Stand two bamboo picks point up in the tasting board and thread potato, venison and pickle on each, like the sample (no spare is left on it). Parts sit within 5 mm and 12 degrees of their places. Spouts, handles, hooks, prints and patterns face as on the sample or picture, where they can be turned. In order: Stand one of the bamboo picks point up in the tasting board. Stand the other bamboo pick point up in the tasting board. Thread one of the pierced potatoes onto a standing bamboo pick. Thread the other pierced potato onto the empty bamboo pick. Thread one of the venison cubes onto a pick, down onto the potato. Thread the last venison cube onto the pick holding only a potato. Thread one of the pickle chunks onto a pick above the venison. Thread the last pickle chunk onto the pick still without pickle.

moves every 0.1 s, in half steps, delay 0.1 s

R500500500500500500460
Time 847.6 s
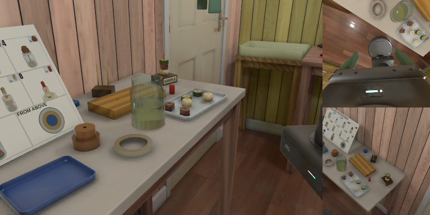C521 R524511401500600500496500600110e615441416

R496504507500500500460
R489510518500500502460
R476518537500500502460
R461526558500498502460
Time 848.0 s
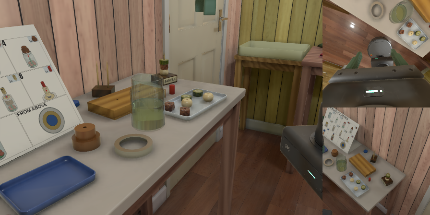C521 R523513404499600500496500600076e614441416

R449530574499498504460
R442532583501498504480
R441530586501498504500
R441526586500498506500
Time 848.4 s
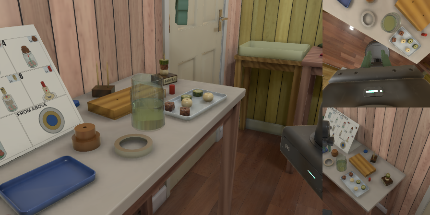C521 R511520420497600499494500600028e605441415

R441524586500498506500
R441522586501498504500
R439522586501498504500
R441522586501498504500
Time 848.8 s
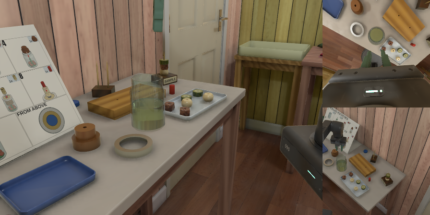C521 R498525439494600499493501600028e591444418

R441520586500498506500
R441520586500498506500
R441520586501498504500
R442520584501498504500
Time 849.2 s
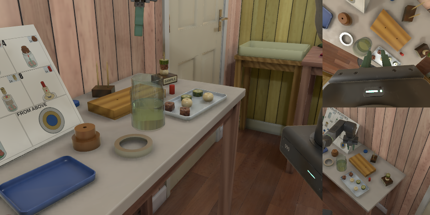C521 R485530459491600498491501600028e576449425

R442520584500498506500
R444520585500498506500
R444522585501498504500
R444526583501498504500
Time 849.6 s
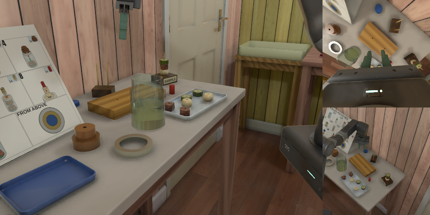C521 R472535478487599498490501599028e561458434

R445528579500498506500
R451530574500498506500
R460532560
R470536544501500504500
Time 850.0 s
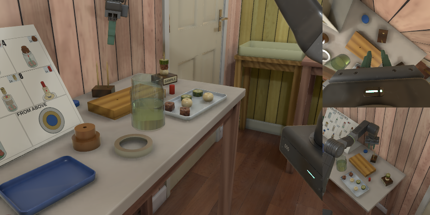C521 R460542495484599498488500599028e548471445

R482530524
R493520511
R500510502
R500504500500498500500
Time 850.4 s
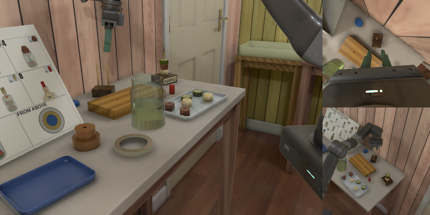C521 R456548501483599498488500599028e543478450

hold
R502498499
hold
hold
hold
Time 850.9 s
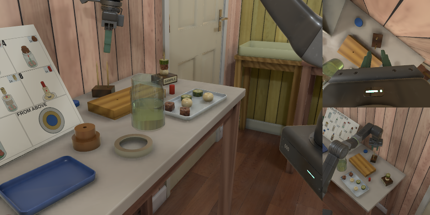C521 R456549501483599498487500599028e543479450

hold
hold
R503496497
R505496495
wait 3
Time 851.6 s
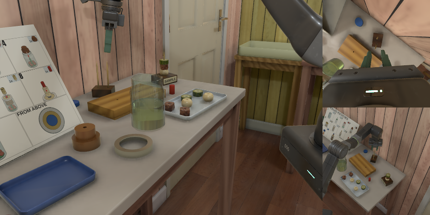C521 R457548500483599498487500599028e543478450

R505510497500496502500
R507526498499490504500
R505542497499488504500
R499552498501490504500
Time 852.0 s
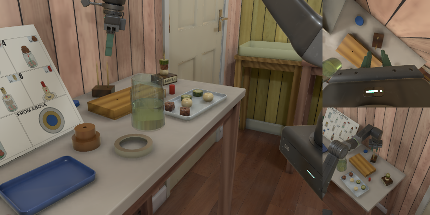C521 R457552500482598496482501598028e543478450

R492554498
R492548498500498502500
R495536497
R496520499
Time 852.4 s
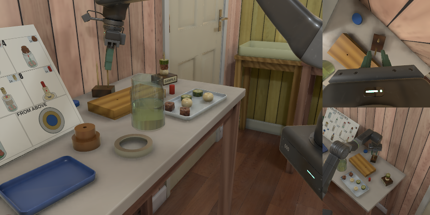C521 R456564500480598495479500598028e541481451

R499508498
hold
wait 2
R502496499500500500472
hold
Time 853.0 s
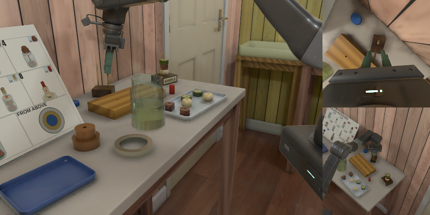C521 R455566500480598495479500598028e540482452

R502498499
hold
hold
hold
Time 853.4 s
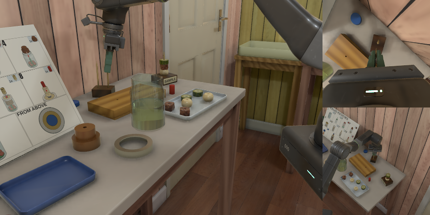C521 R455566500480598495479500598004e540482452

R502492499
R502480499
R502462499
R505448497
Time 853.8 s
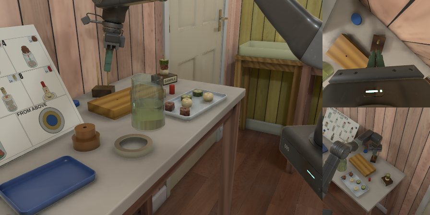C521 R455564500480598495479500598003e540482452

R509444482
R515452456500500498500
R523468432
R527482416500500498500
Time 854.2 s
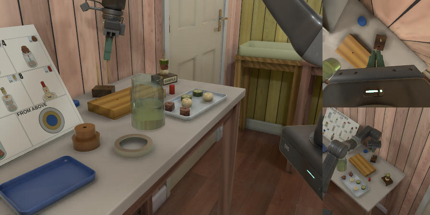C521 R457554496481598495479500598003e544476448

R528494412500500498500
R527504416500500498500
R522510427500500498500
R518512443
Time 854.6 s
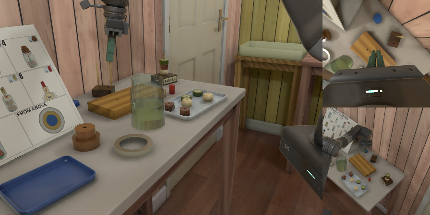C521 R462552478482598496479500598003e551467438

R514512460
R508512477
R505506489
hold
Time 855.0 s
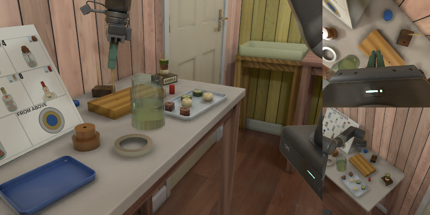C521 R464555469482598496479500598004e553464434

R502498499
hold
hold
hold
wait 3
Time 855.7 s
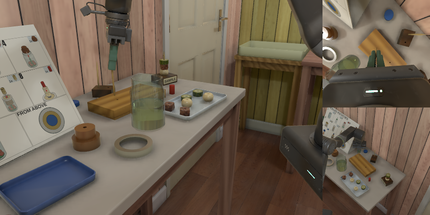C521 R465556468482598496479500598004e553464434

hold
R504500499
R506502500
R508504500
R510506502500500502500
R508506502
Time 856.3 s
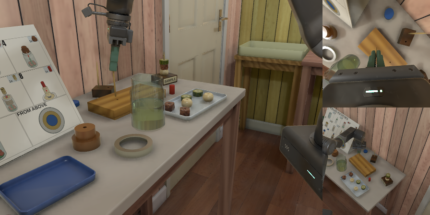C521 R466557468482598496479500598004e553463434

R506506500
R504508499
R502508499
R502508499
